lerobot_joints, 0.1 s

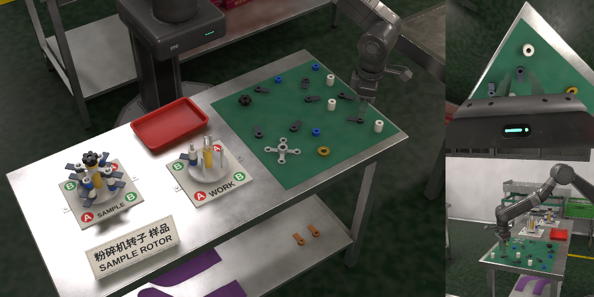R joints -25 69 49 0 62 163, 702 224 758, -1 0 -100, 66 -75 -1, 37. Torso joints 413. Base. Camera 1450 -664 1802, -59 35 -73, 54 84 -3
{"j1.pos": -24.6, "j2.pos": 68.6, "j3.pos": 49.3, "j4.pos": 0.3, "j5.pos": 62.4, "j6.pos": 163.3, "grip.pos": 34, "t1.pos": 412.7, "forward.pos": 0.0, "left.pos": 0.0, "turn_left.pos": 0.0}

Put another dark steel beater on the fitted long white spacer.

{"j1.pos": -24.5, "j2.pos": 68.9, "j3.pos": 49.2, "j4.pos": 0.3, "j5.pos": 62.2, "j6.pos": 163.2, "grip.pos": 34, "t1.pos": 412.6, "forward.pos": 0.0, "left.pos": 0.0, "turn_left.pos": 0.0}
